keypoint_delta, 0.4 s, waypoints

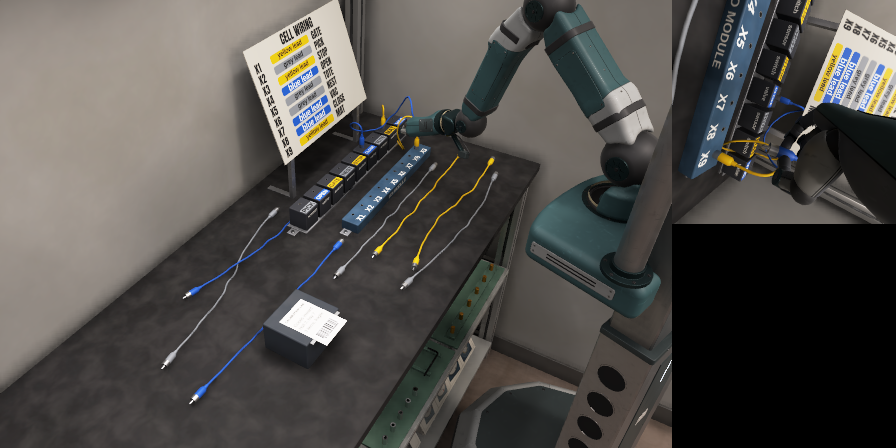R 222 890 1510, 4 48 88, -100 6 2, 0, tips 15 37 105, 20 59 107, 6 45 63. Base. Camera 1027, 0 63 77, 100 0 0

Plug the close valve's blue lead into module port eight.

R487558526500495503499493504t502514492i502484490m500500500 B500500500
